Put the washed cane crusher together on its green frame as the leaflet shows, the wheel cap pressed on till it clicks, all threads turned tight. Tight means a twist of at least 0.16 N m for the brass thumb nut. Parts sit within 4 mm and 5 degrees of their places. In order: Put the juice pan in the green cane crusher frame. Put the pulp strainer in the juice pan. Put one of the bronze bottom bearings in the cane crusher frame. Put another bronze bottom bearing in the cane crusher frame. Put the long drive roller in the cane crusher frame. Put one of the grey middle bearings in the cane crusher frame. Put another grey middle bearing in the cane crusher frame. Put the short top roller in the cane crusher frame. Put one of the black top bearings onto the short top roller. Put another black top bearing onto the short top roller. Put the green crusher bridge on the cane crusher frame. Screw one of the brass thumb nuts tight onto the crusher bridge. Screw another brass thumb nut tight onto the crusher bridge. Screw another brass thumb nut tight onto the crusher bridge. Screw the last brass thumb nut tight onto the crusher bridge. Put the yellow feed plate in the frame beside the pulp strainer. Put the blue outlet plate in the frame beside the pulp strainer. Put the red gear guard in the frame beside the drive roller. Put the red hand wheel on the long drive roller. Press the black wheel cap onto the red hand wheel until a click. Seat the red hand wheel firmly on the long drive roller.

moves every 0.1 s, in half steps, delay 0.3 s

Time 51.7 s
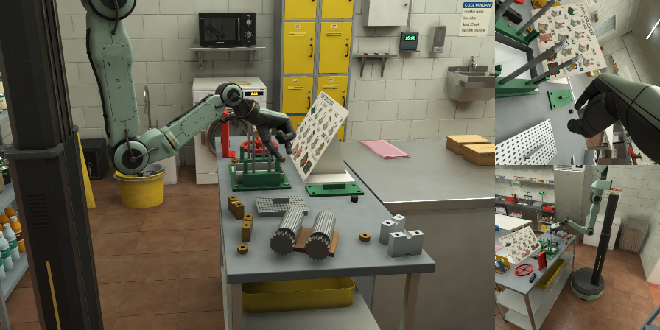C519 R528608593541588478571484568014t519532649i521580650m507552590r486549580e417593543

B498500488
B496500478
R500500498 B494500468
B492500459
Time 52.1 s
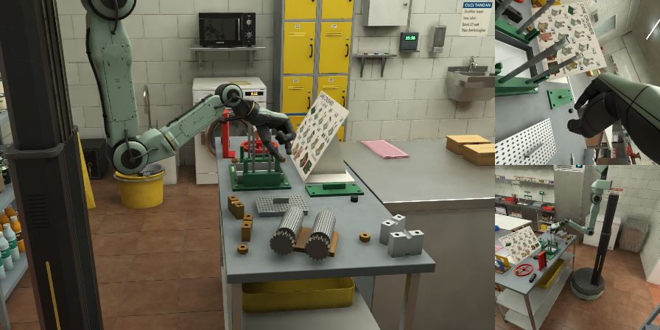C519 R529608591541588477572484567014t519532649i521580650m507552590r486549580e416593542

B491500451
B490501445
R500500498 B490501441
B489501438
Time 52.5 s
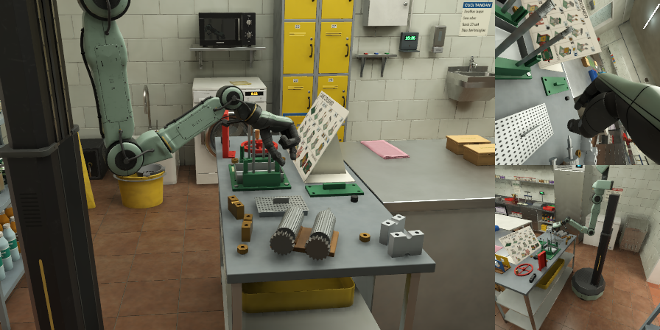C519 R531608577538588473579484560014t519532649i521580650m507552590r486549580e415593540

B488501437
B488501437
B489501439
B489501443
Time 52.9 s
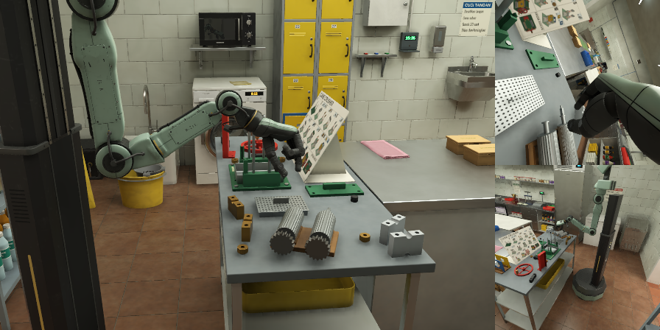C519 R530608548532588466589484542014t519532649i521580650m507552590r486549580e408593536

B490501448
B492500454
B493500461
R501500502 B494500469
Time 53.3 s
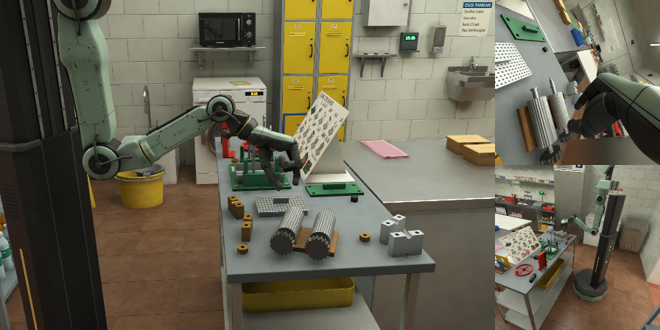C519 R525608523525589461595484526014t519532649i521580650m507552590r486549580e403593533

B496500479
B498500490
R501500502 B497500497
B489500500
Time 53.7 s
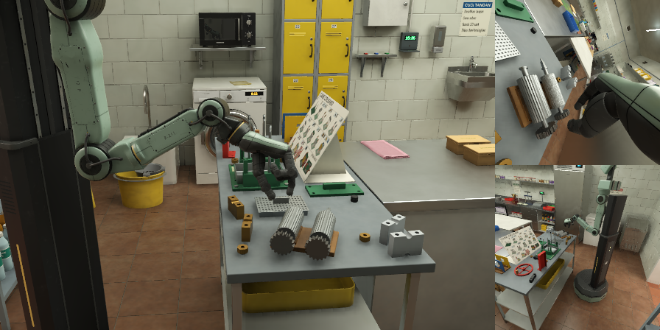C519 R520608511522588459597484516014t519532649i521580650m507552590r486549580e400593532

B479500501
B468500502
R493496505 B459500502
B452500501
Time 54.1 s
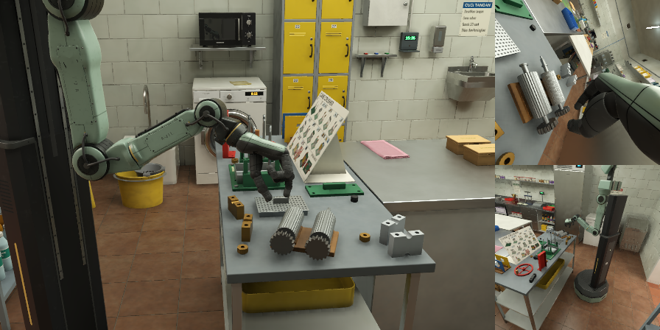C519 R517609512521589459598484516014t519532649i521580650m507552590r486549580e395593534

B446500501
B443500501
B442500501
B443500501
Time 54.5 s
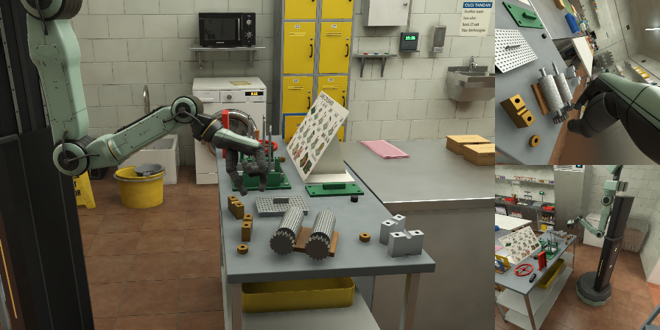C519 R498608522521588458597484516014t519532649i521580650m507552590r486549580e377593544

B446500500
B451500500
B458500500
B467500501
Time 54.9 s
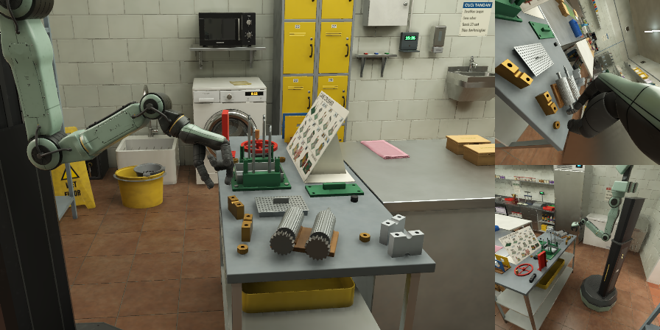C519 R478608532521588458597484516014t519532649i521580650m507552590r486549580e360593552

B477500500
B487500500
B497500502
B503500509
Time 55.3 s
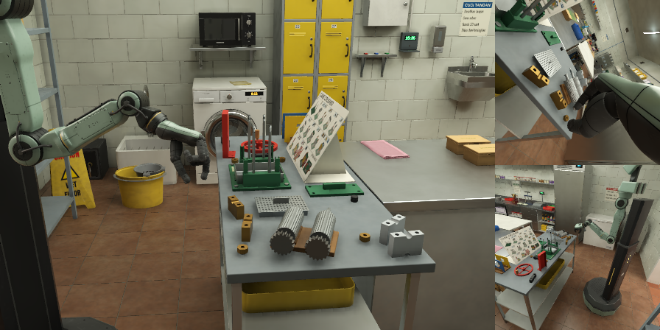C519 R461608541522588458597484516014t519532649i521580650m507552590r486549580e341593562

B506500520
B508500530
B510500539
B512501547
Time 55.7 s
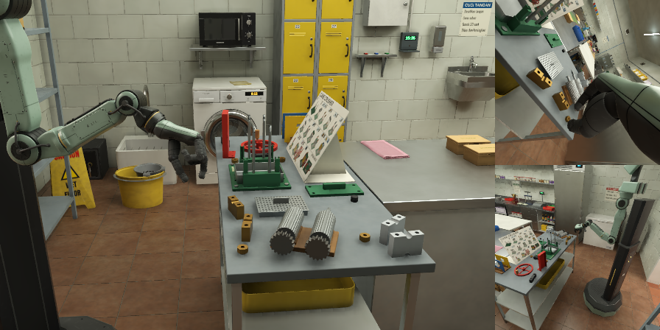C519 R462608543522588459597484518014t519532649i521580650m507552590r486549580e341593562

R501500502 B514501554
B515501558
B515501561
B516501563
